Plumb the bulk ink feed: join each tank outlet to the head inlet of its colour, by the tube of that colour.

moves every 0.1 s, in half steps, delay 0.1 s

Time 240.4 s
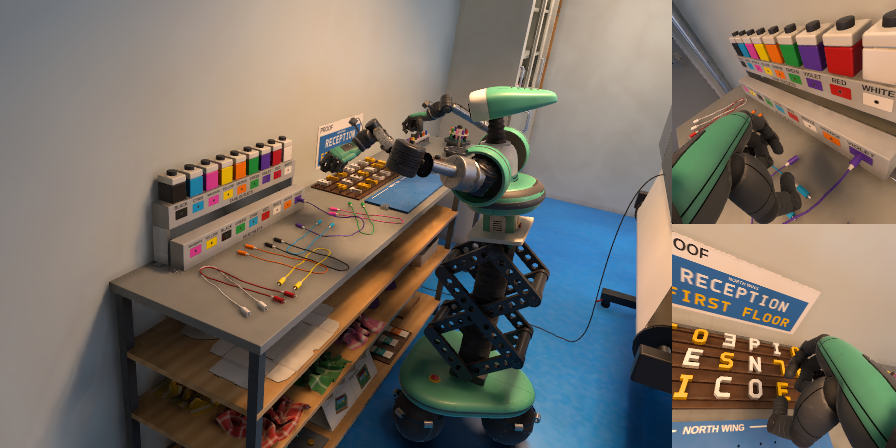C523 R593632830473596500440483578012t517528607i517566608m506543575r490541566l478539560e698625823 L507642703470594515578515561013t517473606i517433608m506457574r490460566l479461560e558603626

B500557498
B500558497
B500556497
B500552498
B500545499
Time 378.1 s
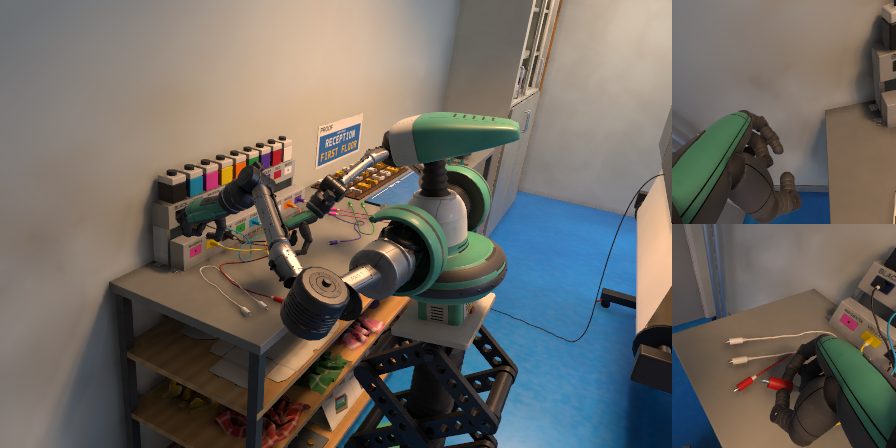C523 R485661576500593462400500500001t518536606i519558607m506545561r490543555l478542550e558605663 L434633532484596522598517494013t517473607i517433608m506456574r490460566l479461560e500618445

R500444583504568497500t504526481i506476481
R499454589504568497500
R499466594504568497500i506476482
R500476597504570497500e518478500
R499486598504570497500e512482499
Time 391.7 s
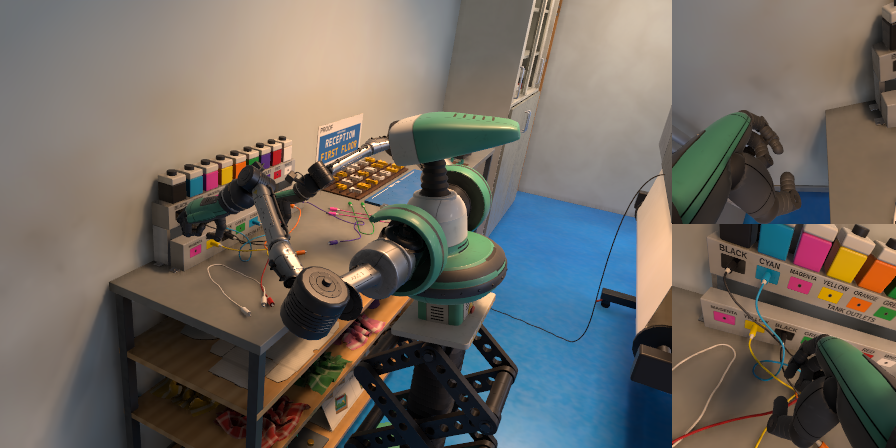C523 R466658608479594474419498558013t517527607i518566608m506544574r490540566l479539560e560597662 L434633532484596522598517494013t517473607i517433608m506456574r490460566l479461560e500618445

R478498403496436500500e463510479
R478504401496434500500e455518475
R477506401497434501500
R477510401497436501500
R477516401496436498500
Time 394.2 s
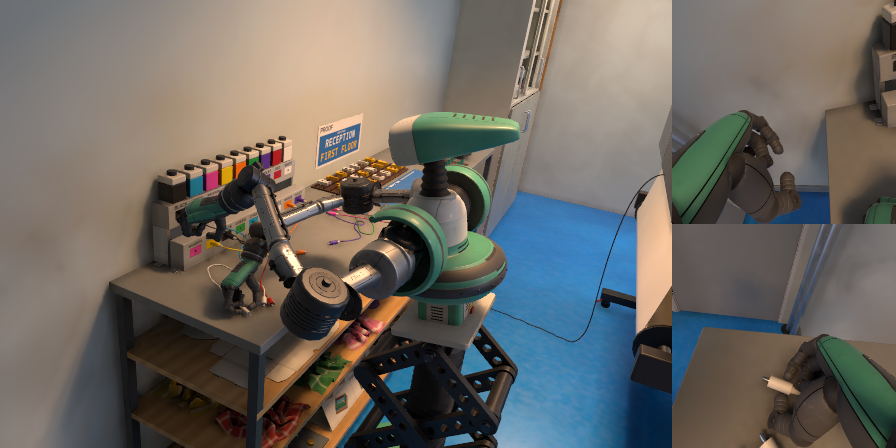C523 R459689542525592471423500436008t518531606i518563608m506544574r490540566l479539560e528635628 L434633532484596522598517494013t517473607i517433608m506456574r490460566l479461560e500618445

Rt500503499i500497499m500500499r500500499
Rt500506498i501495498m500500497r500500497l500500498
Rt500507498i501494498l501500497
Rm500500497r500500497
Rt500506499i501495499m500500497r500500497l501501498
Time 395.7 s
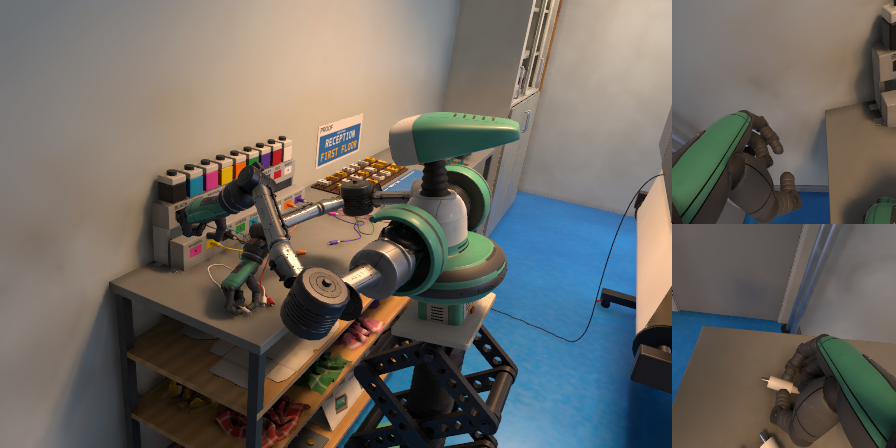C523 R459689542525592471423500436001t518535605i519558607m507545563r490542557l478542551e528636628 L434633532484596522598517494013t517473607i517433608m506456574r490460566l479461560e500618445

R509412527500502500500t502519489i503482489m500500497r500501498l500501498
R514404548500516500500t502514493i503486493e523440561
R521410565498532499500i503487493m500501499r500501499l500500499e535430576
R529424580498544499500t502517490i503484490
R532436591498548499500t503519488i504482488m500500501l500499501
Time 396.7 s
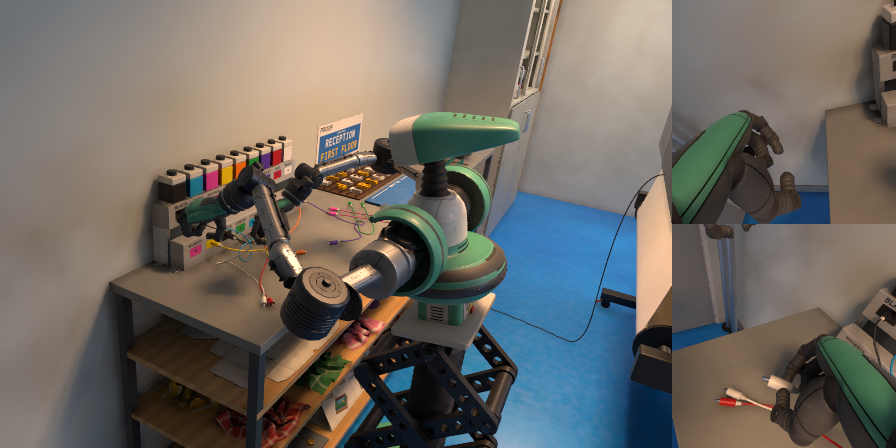C523 R470655577504592461401499488000t518536605i518558607m507545562r490543555l478542551e553610661 L434633532484596522598517494013t517473607i517433608m506456574r490460566l479461560e501618445

R537486609499552497500e583486540
R537488609500550500500
R537492609500550500500
R538496609501552498500
R537498609499552497500
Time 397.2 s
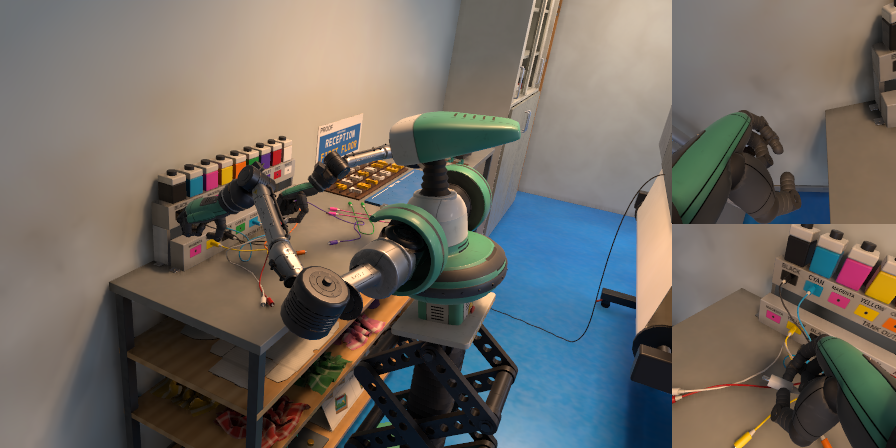C523 R479651605485591462406499534000t518537605i518558607m507545562r490543555l478542550e575607672 L434633532484596522598517494013t517473607i517433608m506456574r490460566l479461560e501618445

R537500609501552498500e566502511
R537502609501550498500
R537500609501550498500
R537504609501552498500
R534502609501552498500
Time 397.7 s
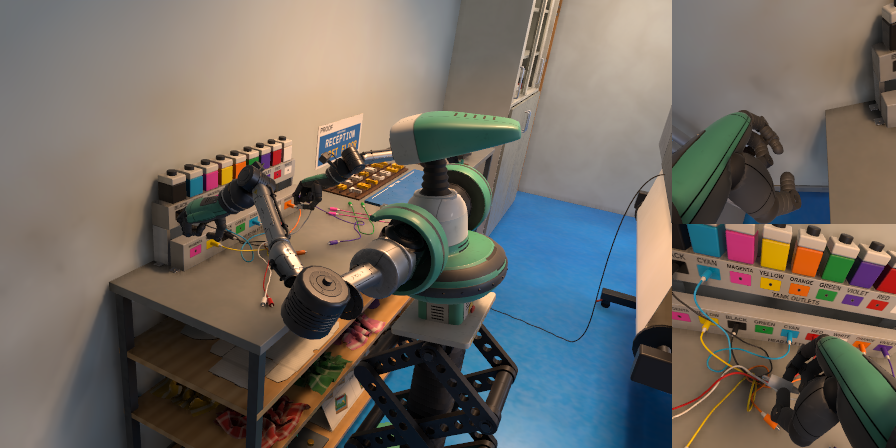C523 R488650634470591472431500572000t518537605i518558607m507545562r490543555l478542550e594610675 L434633532484596522598517494013t517473607i517433608m506456574r490460566l479461560e501617445

R534502609501552498500
R534502609501552498500
R532502608501552498500e522504500
R530502609501552498500e514500498
R528500608501552498500e506498501
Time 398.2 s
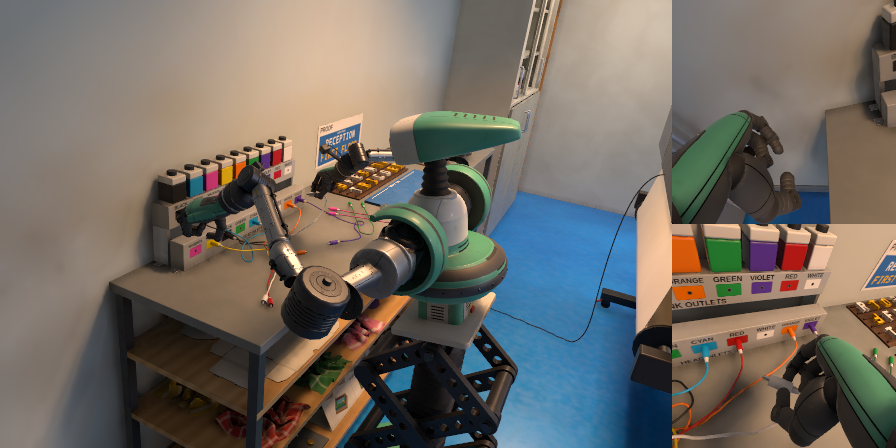C523 R497650663460591488472500596000t518537605i518558607m507545562r490543555l478542550e604613675 L434633532484596522598517494013t517473607i517433608m506456574r490460566l479461560e501618445

R523500608501552498500
R513502601500550500500
R482504562500550500500
R449510517503552499500
R426532478503552499500
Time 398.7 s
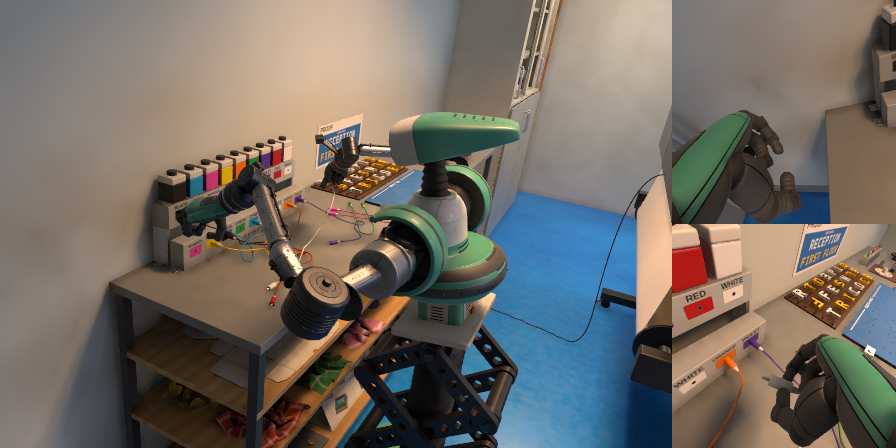C523 R500651689459591506518501598000t518537605i518558607m507545562r490543555l478542550e600612675 L434632532484596522598517494013t517473607i517433608m506456574r490460566l479461560e500618445

R425560462503548499500e361498478
R438584468502532501500e393514477
R454594485e429528482
R469588500e459530488
R480574503500500500500
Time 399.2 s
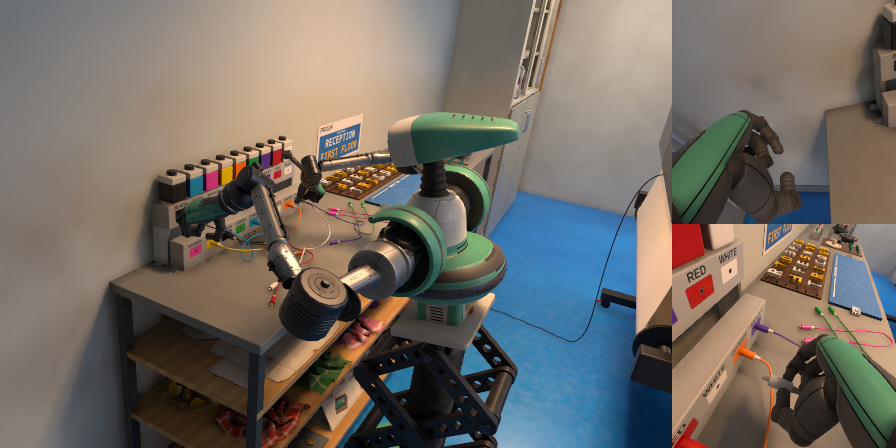C523 R483668684464591521550500587000t518537605i518558607m507545562r490543555l478542550e570613671 L433633531484596522598517494013t517473607i517433608m506456574r490460566l479461560e500618445

R487552504
R492532503
R496514500t503522485i505478484
Rt502518489i504481488m500501498r500501499l500501499
Rt502514492i503485491
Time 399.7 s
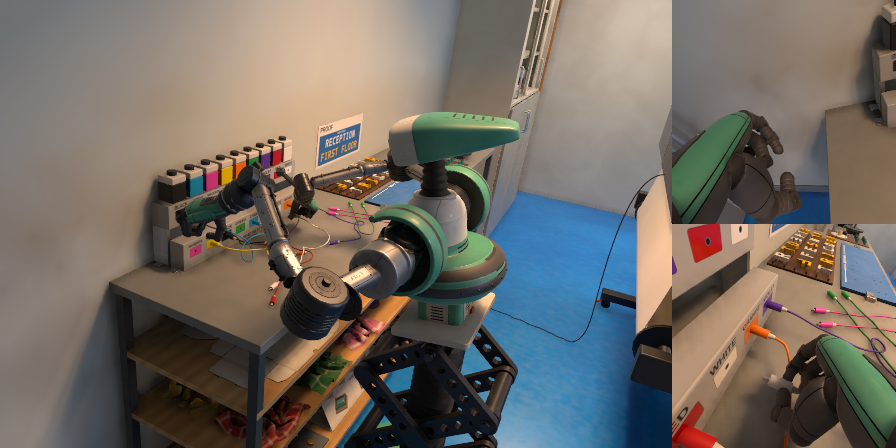C523 R479680685464591520550500587000t518537605i518558607m507545562r490543555l478542550e565619669 L433633532484596522598517494013t517473607i517433608m506456574r490460566l479461560e501618445

R502498501t501511494i502487493m500500499
Rm500500501
Rt502512493i499487492r500499501l500499501
R500498500
hold
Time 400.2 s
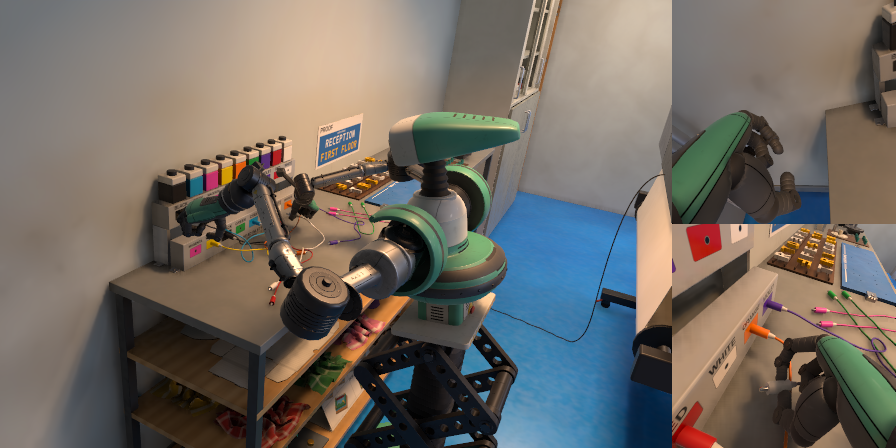C523 R480680685464591520550500587000t515536606i526556607m507546562r490544555l478542550e566619669 L434633532484596522598517494013t517473607i517433608m506456574r490460566l479461560e501618445

Rt505513493m500499501
R500498500
hold
hold
hold
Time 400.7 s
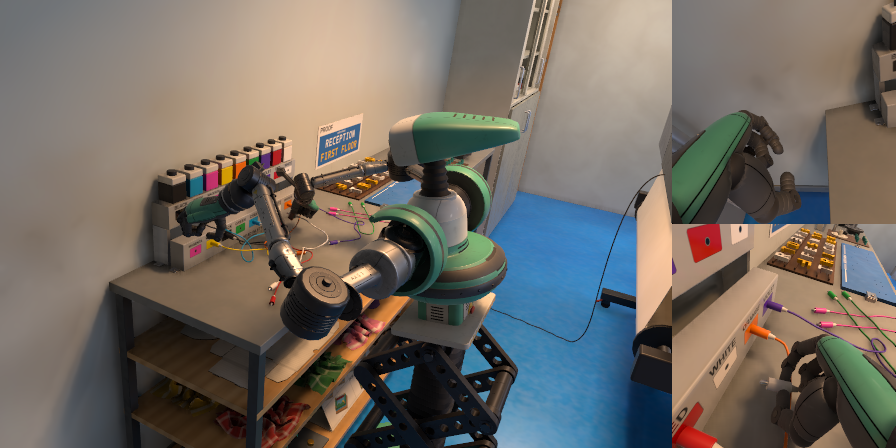C523 R480680685464591520550500587001t517535606i522557607m507545563r490543555l477542550e566619669 L434633532484596522598517494013t517473607i517433608m506456574r490460566l479461560e501618445

R493498501497506496500
R484496505496512491500t505514493l501500500
R477496511494520486500
R474496511493524483500
R475496510492522485500
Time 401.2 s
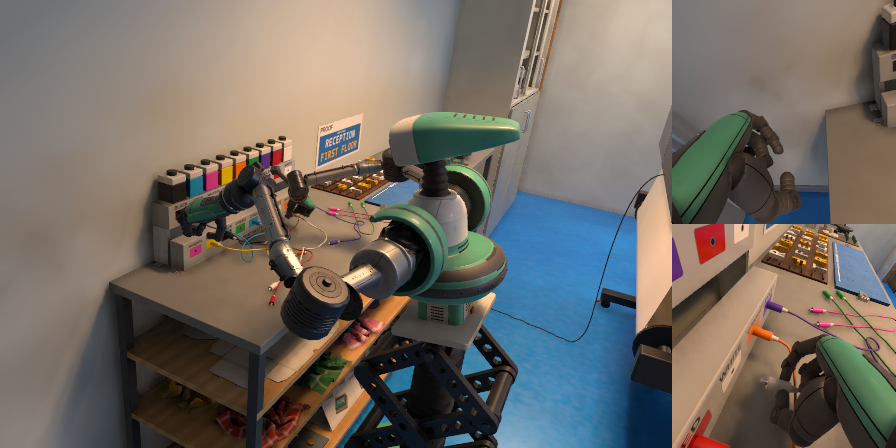C523 R477680686471594520557499582001t518535606i522557607m507545563r490543556l478542550e559619666 L434632532484596522598517494013t517473607i517433608m506456574r490460566l479461560e501618445

R481496506494516490500
R489498503496508495500t504517490i500486491
R497498501
Rt503514492i500489493
R502498501502500501500i502490494
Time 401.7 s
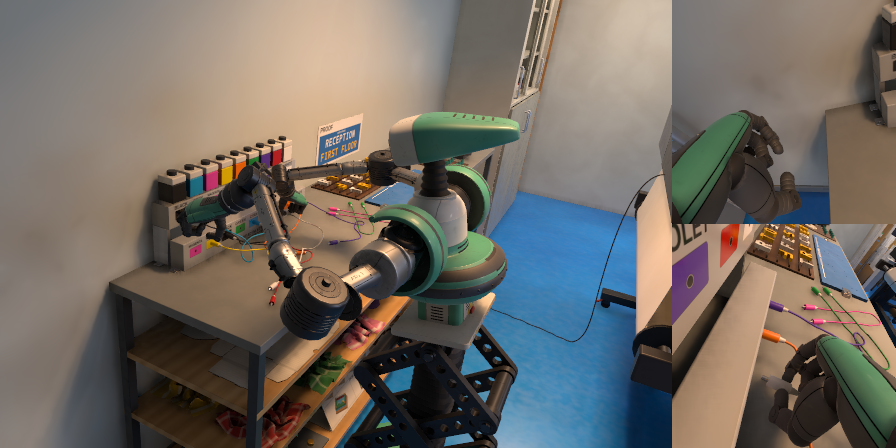C523 R473680687482597518566499575001t520535606i518557607m507545563r490543556l478542550e549620659 L434633532484596522598517494013t517473607i517433608m506456574r490460566l479461560e500618445

Rt502514493
R499500502502496501500
R494500504502478501500
R488498505501460503500e531486523
R488498505501468503500
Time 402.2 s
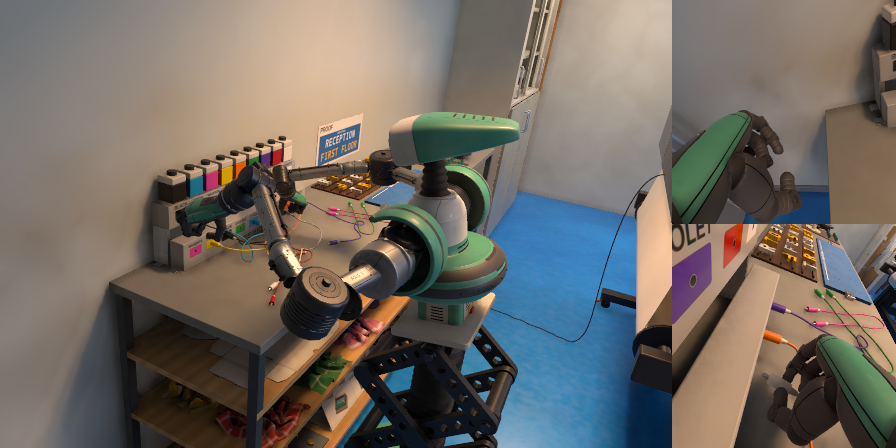C523 R473680688480596518561498579001t521536606i518558607m507545563r490543556l478542550e551620661 L433633532484596522598517494013t517473607i517433608m506456574r490460566l479461560e501618445

R491498504i503487492
R492500503t500512493i502488493
R492500503
R495500502
R492498503501500503500t501514493i503487493
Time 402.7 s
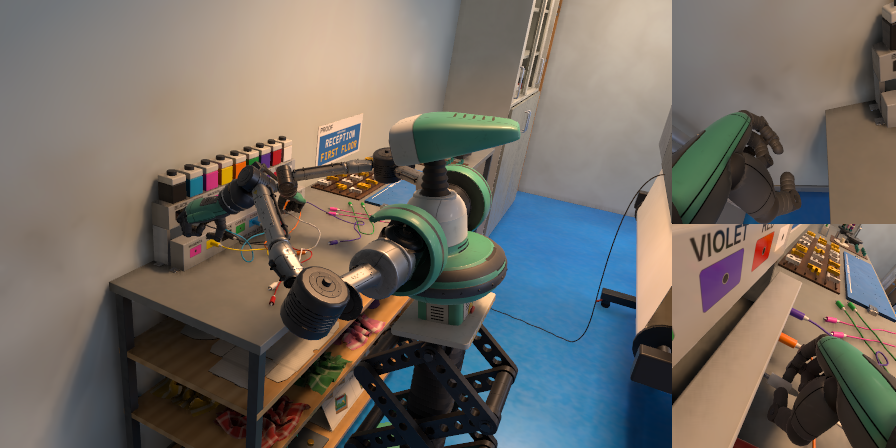C523 R470680689477596515550498587001t521536606i518558607m507545563r490543556l478542550e553619662 L434633532484596522598517494013t517473607i517433608m506456574r490460566l479461560e501618445

R487500503504502506500t501517491i503484491
R485500503504504509500t502519488i504482488
R485500503t503521486i505480485
Rt504524484i505477483
Rt504526482i506476481
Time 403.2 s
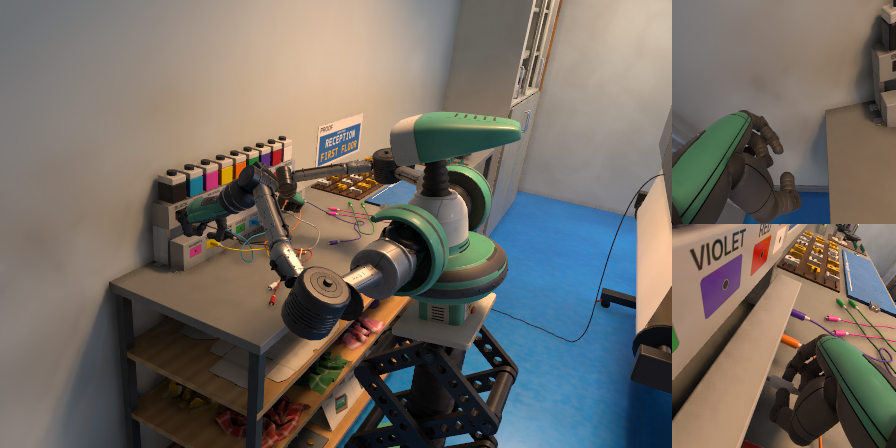C523 R469679689473595518551498586000t519536605i518558607m507545563r490543556l478542550e552619661 L434632531484596522598517494013t517473607i517433608m506456574r490460566l479461560e501618445

hold
hold
R485502503498504499500t505525482
R478502504497508496500
R474502507499510497500
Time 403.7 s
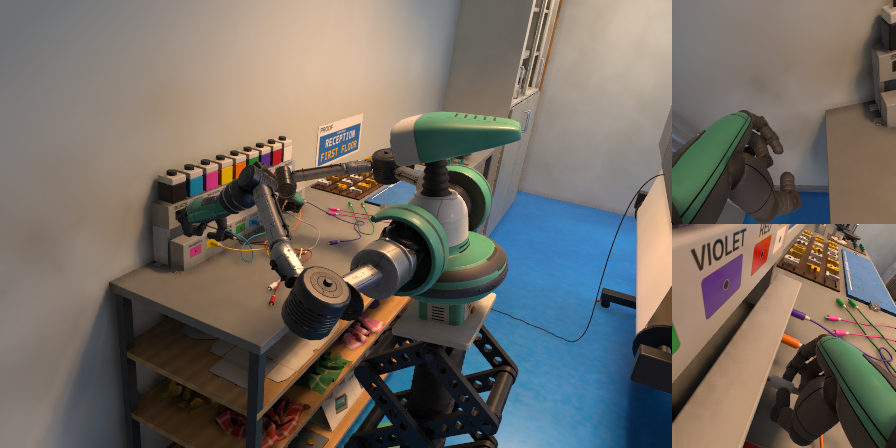C523 R468680689473595518553499585000t518537605i518559607m507545563r490543556l478542550e551620661 L434632531484596522598518494013t517473607i517433608m506456574r490460566l479461560e501618445

R471500508500508500500t504525482i506475481
hold
R478502507500500500500
hold
hold
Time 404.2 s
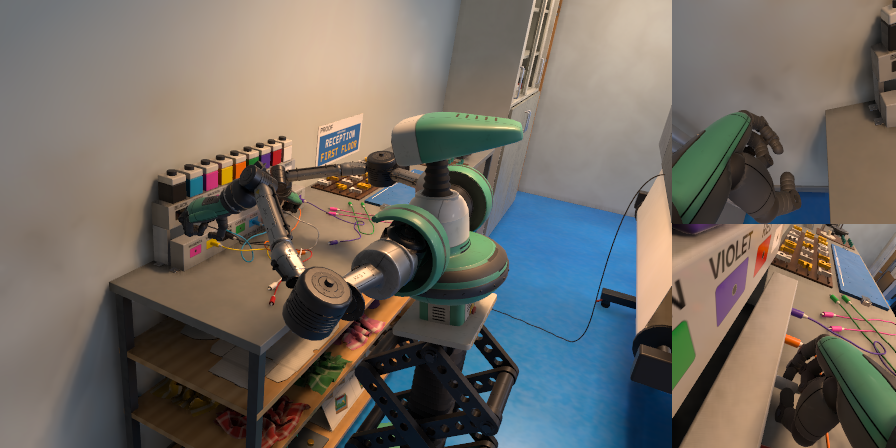C523 R467680689476595519558498581000t514538604i518560608m507545563r490543556l478542550e547621657 L435632531484596522598518494013t517473607i517433608m506456574r490460566l479461560e501618445

R479502505
R479500505
R477502502
hold
R479506498
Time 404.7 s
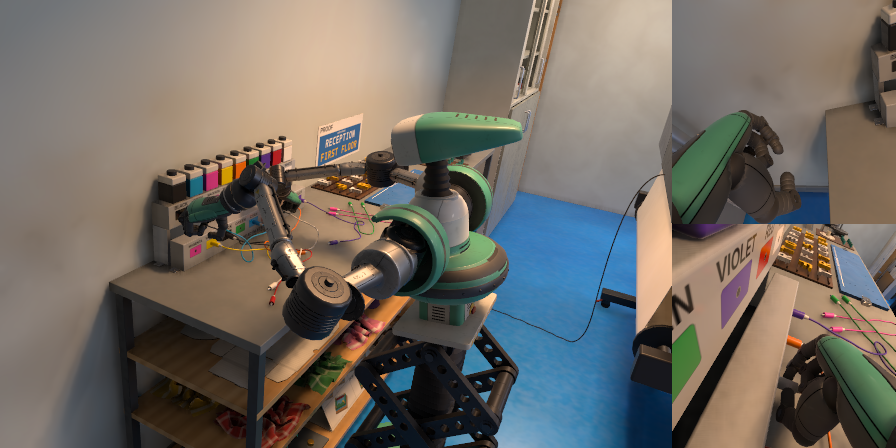C523 R466680690476595520559498581000t513539604i518561608m507545563r490543556l478542550e546621657 L434632531484596522598518494013t517473607i517433608m506456574r490460566l479461560e501618445

R480506499500500500500
R482508500
R483508503
R482506504498498499500
R484502505
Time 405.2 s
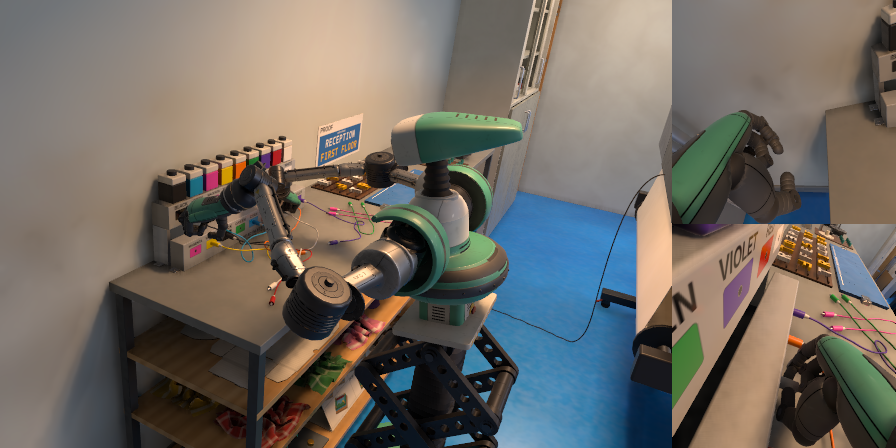C523 R466680690476595520559498581000t513540604i518561607m507545563r490543556l478542550e546621656 L434632531484596522598518494013t517473607i517433608m506456574r490460566l479461560e501618445

R482502504t508522484
R481502502
hold
hold
R488502501500494500500
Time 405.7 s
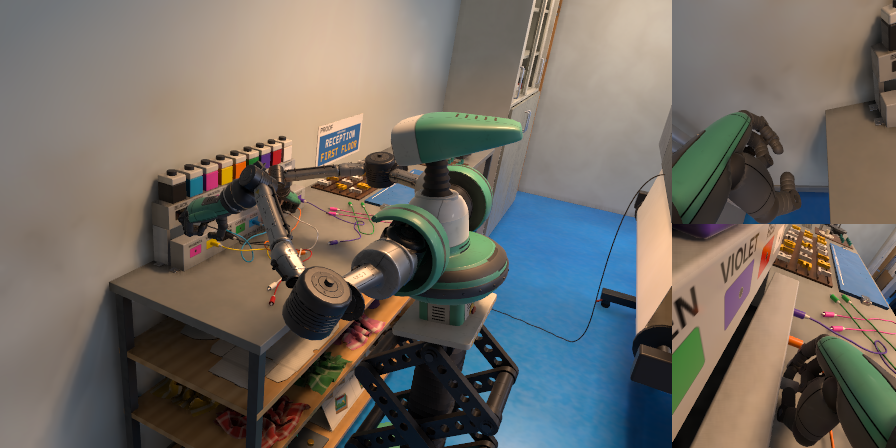C523 R466680690476595520559499580000t513540604i518561607m507545563r490543556l478542550e546621656 L434632531484596522598518494013t517473607i517433608m506456574r490460566l479461560e501618445

R497500501500490500500
R504498502498486499500
R509498500499488497500
R507498499501492498500
Rt506522484i506475483
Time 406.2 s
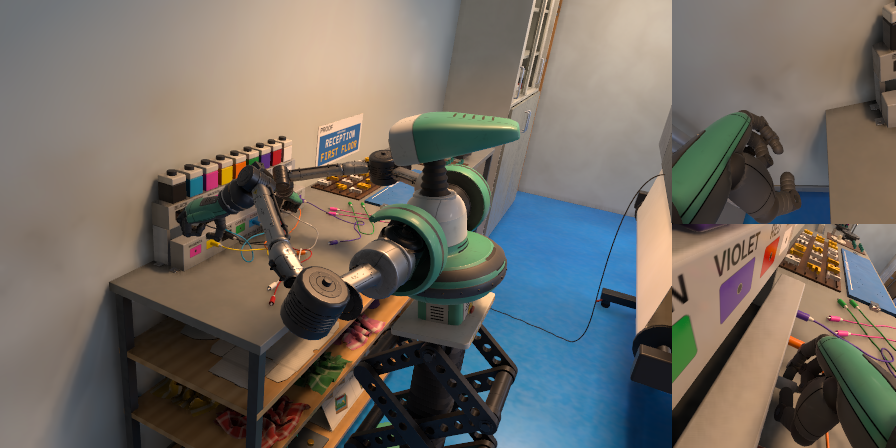C523 R467680690474595518552498585000t516539605i518560607m507545563r490543556l478542550e550620660 L433633531484596522598517494013t517473607i517433608m506456574r490460566l479461560e501618445

Rt505520486i505477485
hold
Rt503517489i504481489
R503498499t501507497i501493497
R501498498t500500499i500501500
R500500500t500499500
Rt500499499i500502499
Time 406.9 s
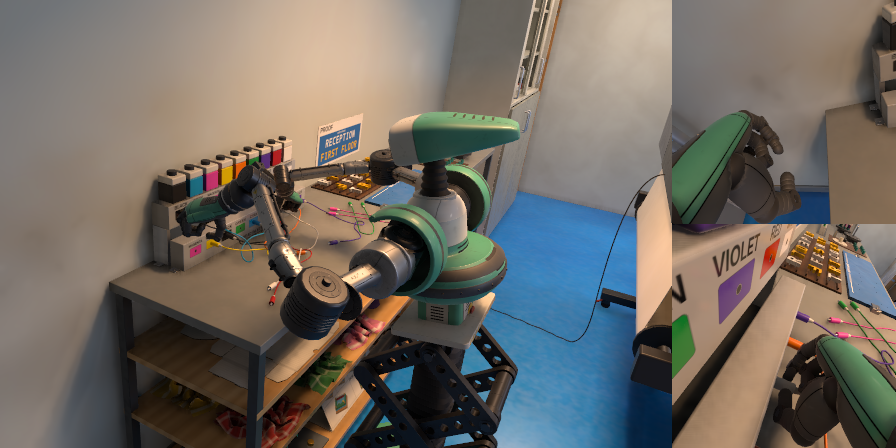C523 R467679690474595518552498586001t515537605i518560608m507545563r490543556l478542550e551620660 L434633532484596522598517494013t517473607i517433608m506456574r490460566l479461560e501618445

Rt501498500
Rt500494501i499505499m500500502r500499502l500499501
Rt501491501i499506500m500499506l501497503
Rt501493501i499504501m500498507r500498506l500499504
R501498498t502497500i500501500m500499507r500499504l500499503
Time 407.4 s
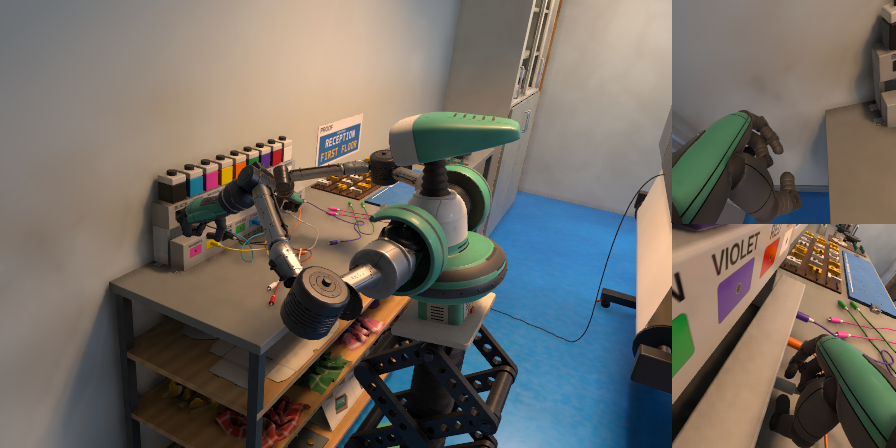C523 R467680690474595518552498586012t516528606i517567607m507544567r490542558l478540553e551620660 L434633532484596522598517494013t517473607i517433608m506456574r490460566l479461560e501618445

R510496494t501500500i500499500m500500505l501500505
R524492488m500501504r500498503l501499504e521486515
R546480476r500498503l501500504e540478527
R559468467498498499500r500499503l500500502e551474533
R559448467501490498500
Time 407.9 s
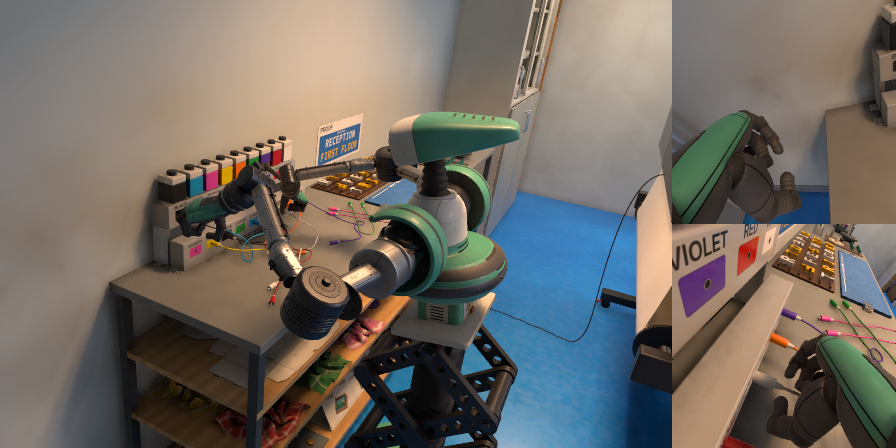C523 R474677686474595518551498586013t517527606i517567608m507544574r490539564l479539559e555618664 L433633532484596522598517494013t517473607i517433608m506456574r490460566l479461560e501618445

R549432474505480496500r500501501
R540420478507470495500r500501501
R535418480507468495500
R535420480508468497500e560464515
R534424481508468497500e559468512
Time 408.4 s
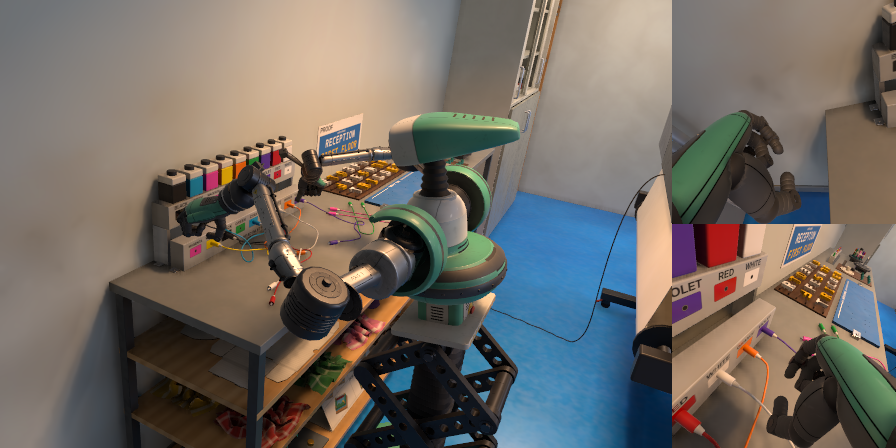C523 R485658680473595517531492595013t517527606i517567608m507544574r490540565l479539559e571610671 L434633532484596522598517494013t517473607i517433608m506456574r490460566l479461560e500618445

R529436483508472497500
R524450488505478498500
R516466490504486497500
R510480494503492499500
R504490497
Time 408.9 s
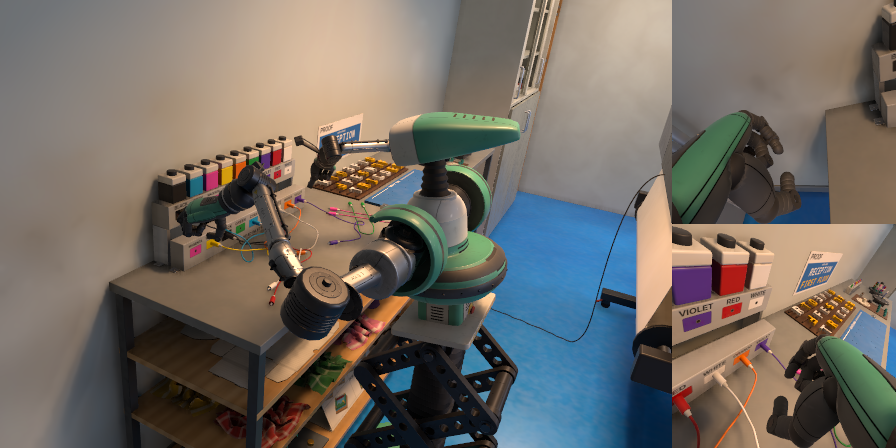C523 R492644677471594517511486598013t517527606i517567608m507544574r490540566l479539559e583605673 L434633532484596522598517494013t517473607i517433608m506456574r490460566l479461560e500618445

hold
R500498500
hold
B500501501
B501508507
B503520518
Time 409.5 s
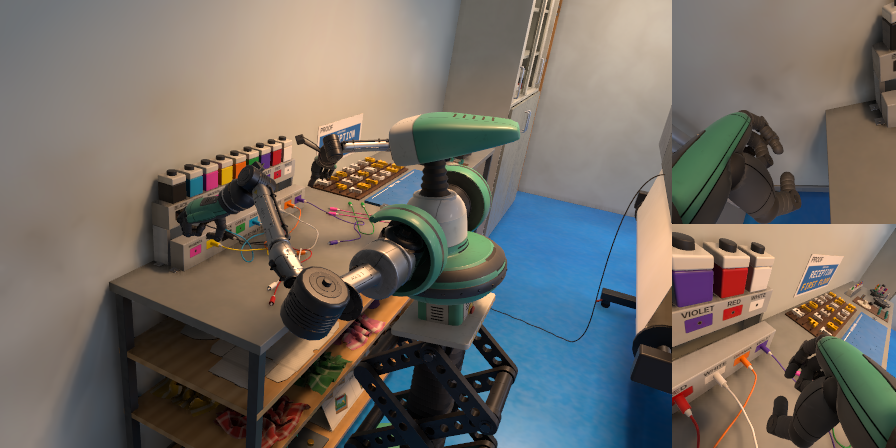C523 R492643676470594517510485598013t517527606i517567608m507544574r490540566l479539559e584605673 L434632531484596522598517494013t517473607i517433608m506456574r490460566l479461560e501618445

B504534531
B505546543
B506554551
B506559555
B506559555
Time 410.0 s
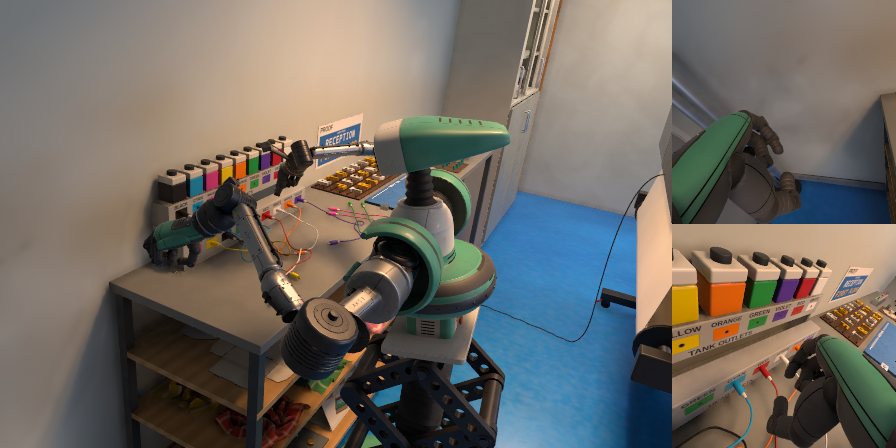C523 R462644644468594513496485599013t517527606i517567608m507544574r490540566l479539559e558605657 L425633492482596519598517508013t517473607i517433608m506456574r490460566l479461560e503618420

B506556552
B505548546
B504538537
B503525524
B502512511
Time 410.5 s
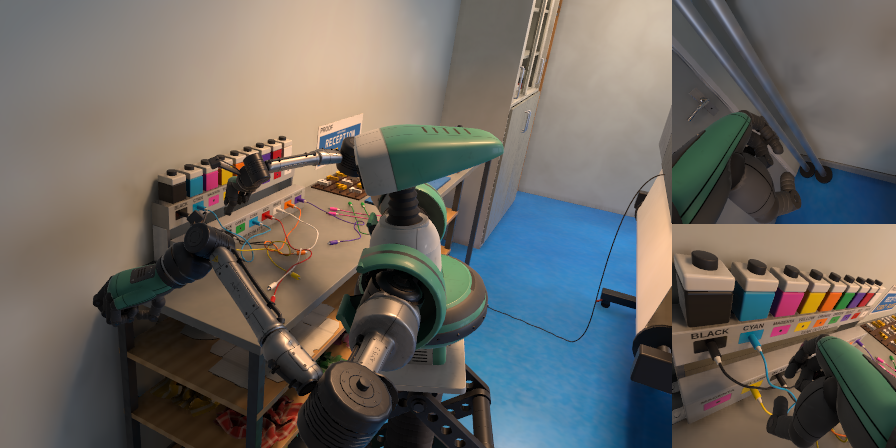C523 R434643600467594508480485597013t517527606i517567608m507544574r490540566l479539559e524605627 L422633444479596517595517524013t517473607i517433608m506456574r490460566l479461560e512618385

hold
hold
hold
hold
hold
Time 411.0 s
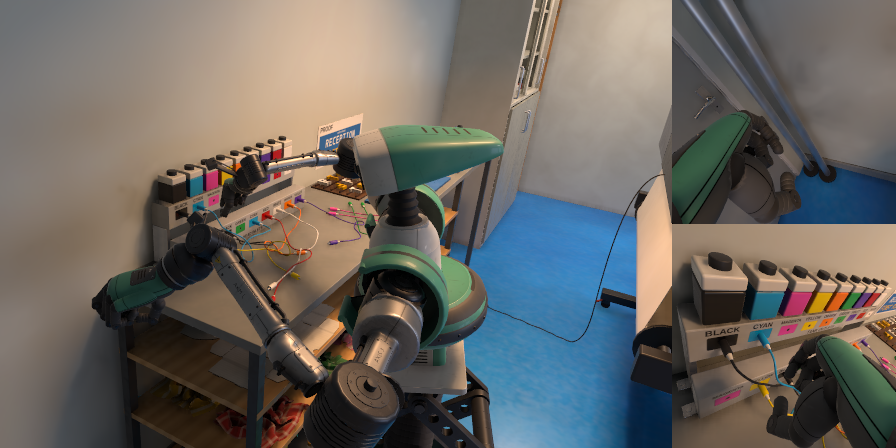C523 R433644599467594507479486597013t517527606i517567608m507544574r490540566l479539559e521605624 L423632443478596516595517525013t517473607i517433608m506456574r490460566l479461560e513618382

R512500506 B500500500
R529504522497498501500
R553506541497494501500
R575508552496490500500
R585510557495490502500
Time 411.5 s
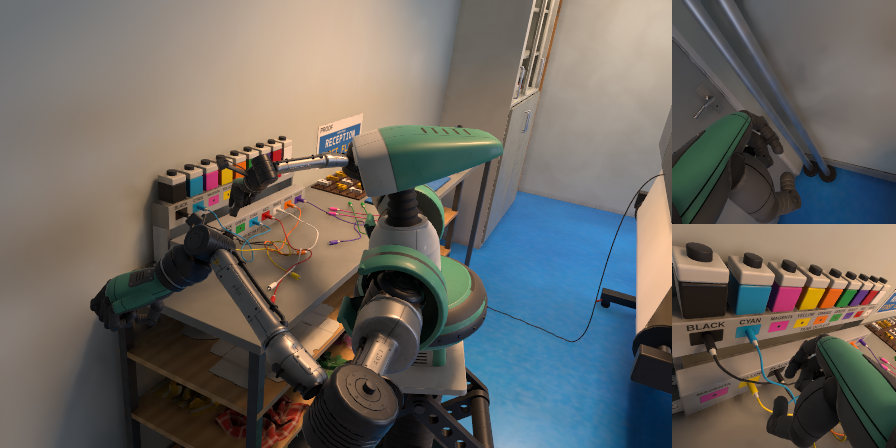C523 R440644604466594505476486596013t517527606i517567608m507544574r490540566l479539559e528607628 L423633443478596516595517525013t517473607i517433608m506456574r490460566l479461560e513618382

R591512560495490502500
R593514561496490500500
R592516562496490500500
R592516562495490502500
R592518562495490502500e634570463
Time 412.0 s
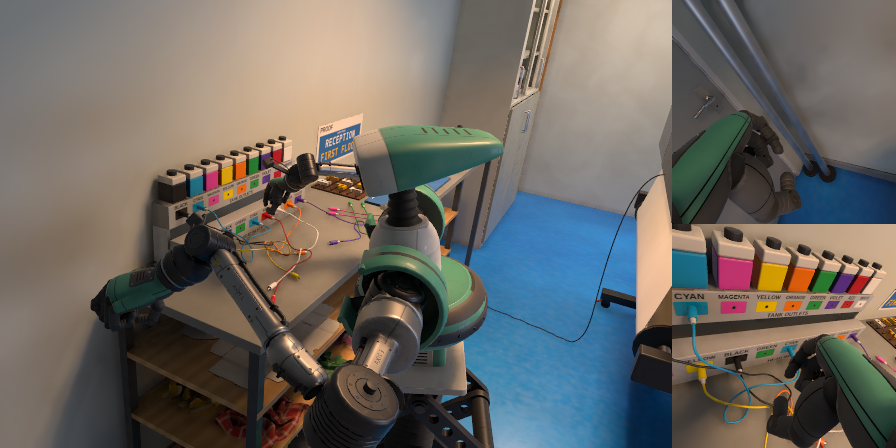C523 R464648620465594498467490594013t517527606i517567608m507544574r490540566l479539559e562620634 L423633442478596516595517525013t517473607i517433608m506456574r490460566l479461560e513618382

R592520562494490499500
R590520562494490499500
R591524564496490500500
R589526563495490502500e589552422
R590528562496490500500e573546423
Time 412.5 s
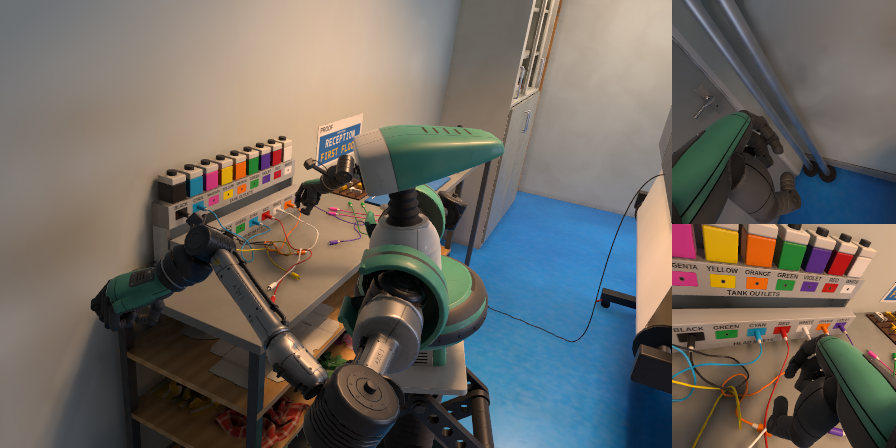C523 R488654637465593490459494591013t517527606i517567608m507544574r490540566l479539559e595637620 L423633442478596516595517525013t517473607i517433608m506456574r490460566l479461560e513618382

R588530561496490500500e562534426
R588538561496490500500e548524432
R584542559496490500500e537522440
R575548552496492500500
R565552544496492500500e531478466
